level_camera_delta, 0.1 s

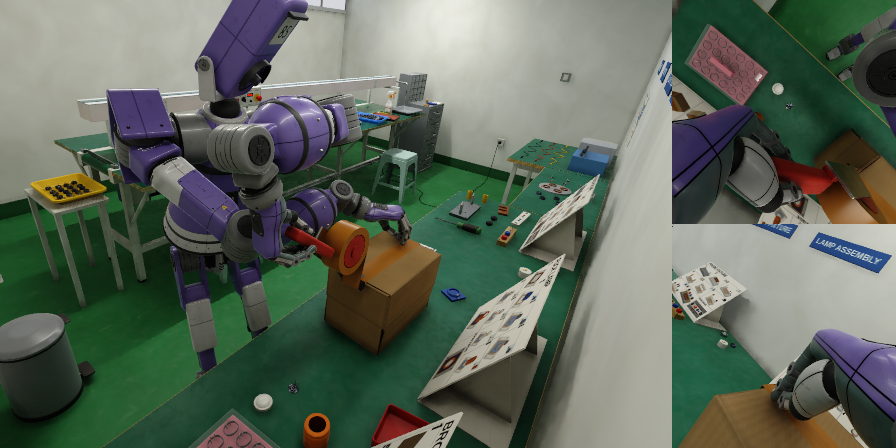R 228 517 939, 51 86 -2, 86 -51 -3, 0, tips 13 48 122, 21 48 125, 4 51 126, -12 47 121. L -30 350 588, 69 50 53, 35 -86 36, 16, tips 17 -26 125, 22 -57 126, 4 -56 125, -12 -47 120. Base. Camera 1522, 4 46 89, 100 -8 0

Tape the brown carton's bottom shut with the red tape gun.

R500505498500501501500t503500500i499497498m501495498r500500499 L506500506503502500485t497464485i498516493m501511495r500500500 B500500500
